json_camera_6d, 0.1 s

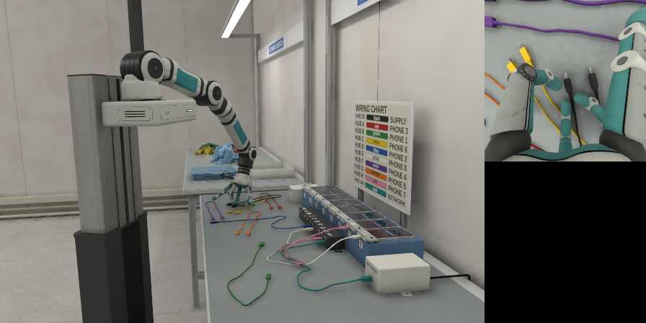R -26 204 1923, -20 96 -18, 52 27 81, 29, tips 0 -23 133, 111 -36 131, 14 18 132, -12 19 132, -111 -36 131. Base. Camera 1366, -3 -99 -16
{"arm": {"position": [-0.026, 0.204, 1.923], "rotation": [-0.827, -0.068, 0.558, 0.524, 0.266, 0.809], "gripper": 0.029, "thumb": [0.000, -0.023, 0.133], "index": [0.111, -0.036, 0.131], "middle": [0.014, 0.018, 0.132], "ring": [-0.012, 0.019, 0.132], "little": [-0.111, -0.036, 0.131]}, "base": [0.000, 0.000, 0.000]}

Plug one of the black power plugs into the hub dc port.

{"arm": {"position": [-0.029, 0.205, 1.924], "rotation": [-0.711, -0.093, 0.697, 0.653, 0.281, 0.704], "gripper": 0.030, "thumb": [0.000, -0.023, 0.133], "index": [0.114, -0.037, 0.128], "middle": [0.013, 0.018, 0.133], "ring": [-0.013, 0.019, 0.133], "little": [-0.114, -0.037, 0.128]}, "base": [0.000, 0.000, 0.000]}
